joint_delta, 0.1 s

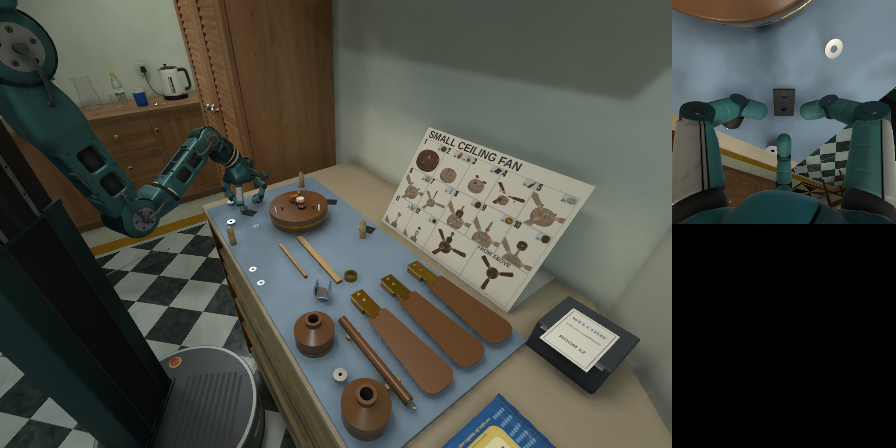R joints -60 5 111 -18 -80 -155, 299 310 36, 0 0 -100, -85 -53 0, 42, tips 0 -29 137, 25 14 136, -25 15 136. Torso joints 734. Base. Camera 536 -562 566, 4 81 -58, 100 -7 -2

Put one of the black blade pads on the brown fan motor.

R500498495500506502501t500500500i500500500m500500500 B500500500
